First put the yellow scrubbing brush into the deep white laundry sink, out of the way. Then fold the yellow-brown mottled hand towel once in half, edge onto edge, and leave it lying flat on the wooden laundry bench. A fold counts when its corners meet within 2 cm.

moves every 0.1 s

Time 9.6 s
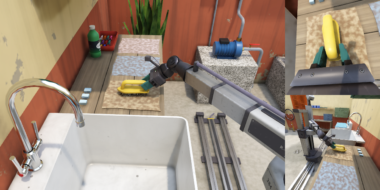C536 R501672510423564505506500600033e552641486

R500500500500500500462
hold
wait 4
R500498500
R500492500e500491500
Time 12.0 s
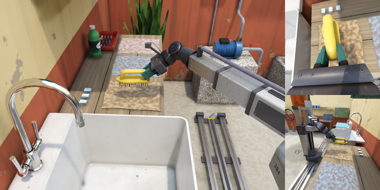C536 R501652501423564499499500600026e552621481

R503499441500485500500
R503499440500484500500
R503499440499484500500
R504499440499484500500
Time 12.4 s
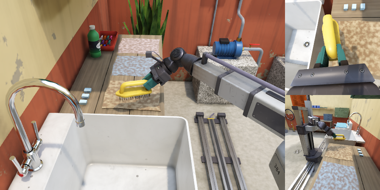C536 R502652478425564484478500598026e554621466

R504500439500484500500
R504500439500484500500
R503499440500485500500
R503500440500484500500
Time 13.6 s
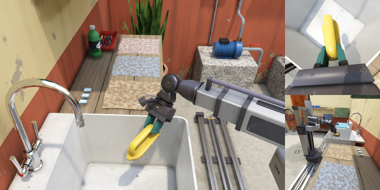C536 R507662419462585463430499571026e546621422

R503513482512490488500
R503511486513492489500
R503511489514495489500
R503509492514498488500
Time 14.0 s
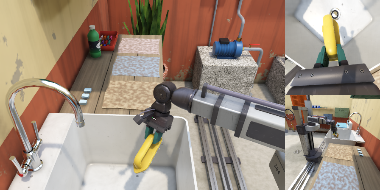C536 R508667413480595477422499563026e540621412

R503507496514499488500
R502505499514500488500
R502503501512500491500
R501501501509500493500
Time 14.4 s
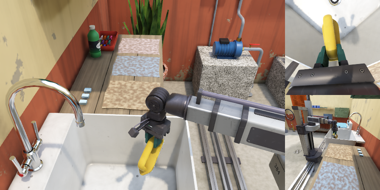C536 R509669412496600496422500562026e534621404

R501500500505500496500
R500500500
hold
hold
R500501500
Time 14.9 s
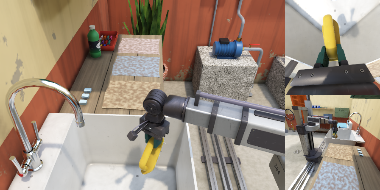C536 R510669412500600500422500562026e533621403

R500506500e500506500
R500512500e500513500
R500519500e500519500
R500525500e500522500
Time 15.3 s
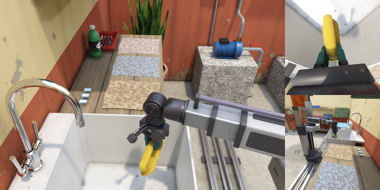C536 R510674412500600500422500562026e533625403

R500530500e500525500
R500530500e500525500
R500530500e500524500
R500531500e500524500
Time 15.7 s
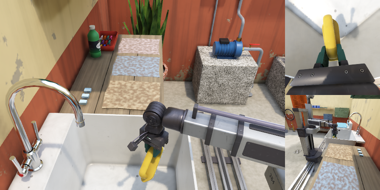C536 R510684412500600500422500562026e533635403

R500530500e500524500
R500531500e500524500
R500530500e500524500
R500530500e500524500
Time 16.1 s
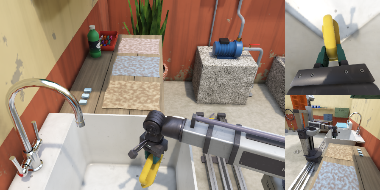C536 R510694412500600500422500562026e533645403

R500530500e500524500
R500530500e500524500
R500530500e500524500
R500530500e500525500
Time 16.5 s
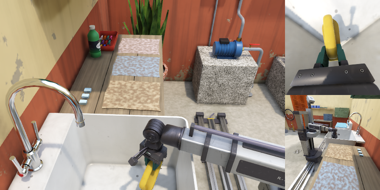C536 R510704412500600500422500562026e533655403

R500526500e500524500
R500520500e500521500
R500511500e500512500
hold
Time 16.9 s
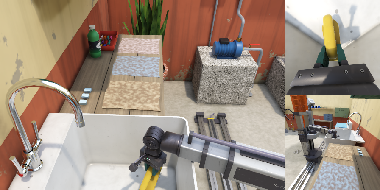C536 R509711412500600500422500562026e533663403

hold
R500499500500500500526
R500500500
hold
hold
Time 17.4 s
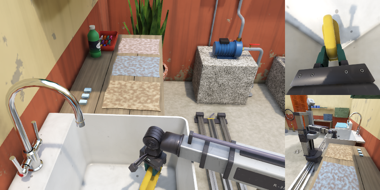C536 R509711412500600500422500562030e533663403

hold
hold
hold
hold
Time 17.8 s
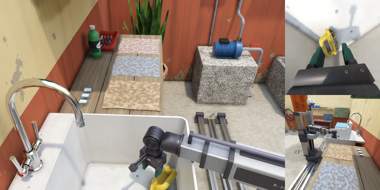C536 R510711412500600500422500562052e533663403

hold
R500498500
R500494500e500494499
R500487500e500487499
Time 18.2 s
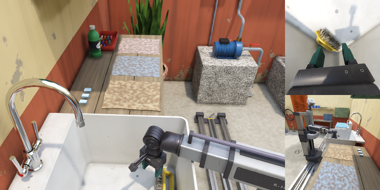C536 R509710412500600500422500562052e533662403

R500481500e500481499
R500475500e500478500
R500470500e500476500
R500469500e500476500
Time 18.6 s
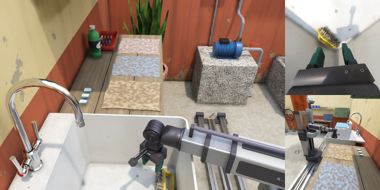C536 R509702412500600500422500562052e533653403

R500469500e500475499
R500470500e500476499
R500469500e500476499
R500470500e500476500
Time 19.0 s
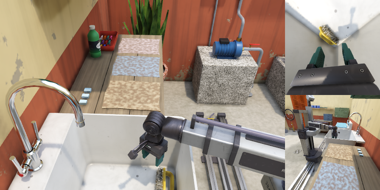C536 R509692412500600500422500562052e533643403

R500469500e500476500
R500469500e500476500
R500469500e500475500
R500470500e500476500
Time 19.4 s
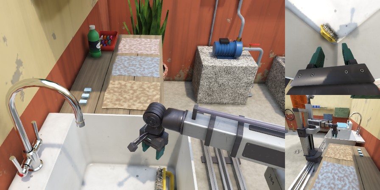C536 R509682412500600500422500562052e533633403

R500470500e500476500
R500469500e500476500
R500470500e500476500
R500474500e500476500
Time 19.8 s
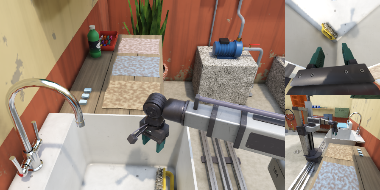C536 R509672412500600500422500562052e533623403

R500481500e500481500
R500490500e500490500
hold
hold
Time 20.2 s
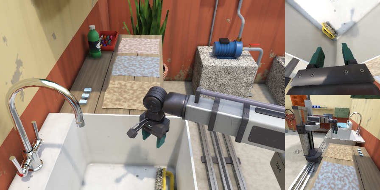C536 R509667412500600500422500562052e533618403

R502500512501498502503
R504500525502496504508
R506499542503493507500
R507498553504491510509
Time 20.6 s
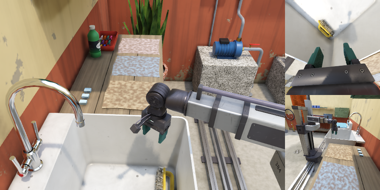C536 R511667421495600502419495558060e536618409

R508498559504490511500
R509497561505489511505
R508496562505489511500
R508495562505490511505
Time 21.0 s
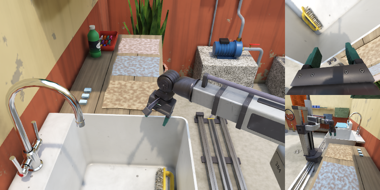C536 R514666445479598505413479545069e544618427

R508495562505490510500
R509494561505490510506
R508494560505490511500
R508492561505490511500
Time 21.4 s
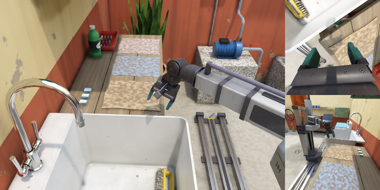C536 R517664468465593507412464531080e552618447

R508492561505490511500
R508491560505490511500
R509491561505490511500
R508491558504490510500
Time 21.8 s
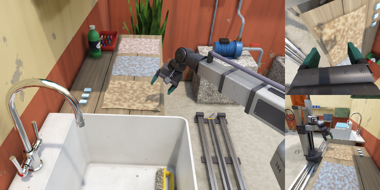C536 R521660492450586506415450516080e559618469

R507492548504492508500
R505493535503494506500
R503496518502497504500
R501498507
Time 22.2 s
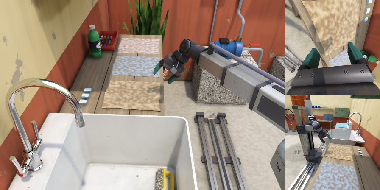C536 R523658507442581504419442506080e563618483

hold
hold
R500501500
R500504500e499504500
R500511500e500510500
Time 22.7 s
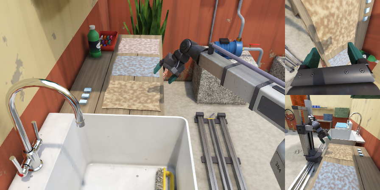C536 R523658508442581505419441506080e564619483

R500519499e500519500
R500526500e499523500
R500531500e497525501
R500531500e497525501
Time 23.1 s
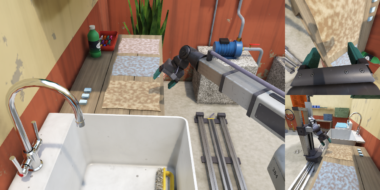C536 R523667508442582505419442506080e563627483

R500530500e498524500
R500529500e499524501
R500529500e499524501
R500529500e499524500
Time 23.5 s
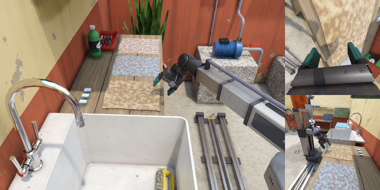C536 R523677508443582505418443506080e563637483

R500529500e499525500
R500527500e501524500
R500521500e502522500
hold
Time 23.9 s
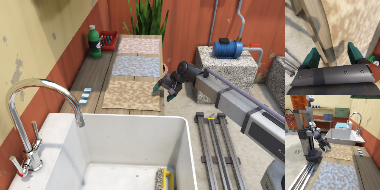C536 R523687508442581505419442506080e563647483

hold
R500499500
hold
hold
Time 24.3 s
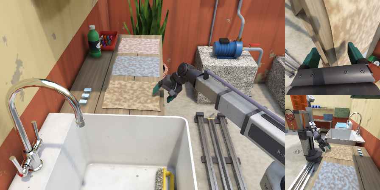C536 R523687508442581505419441506080e564648483

R496506500499500494500
R493511499499500489500
R493511500499500488500
R497507500500500492488
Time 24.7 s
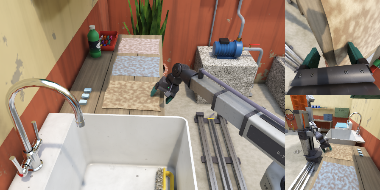C536 R521691507452588504413452507080e558648484

R502503500
R505500499500500501476
R507498499500500503500
R508498500500500503463
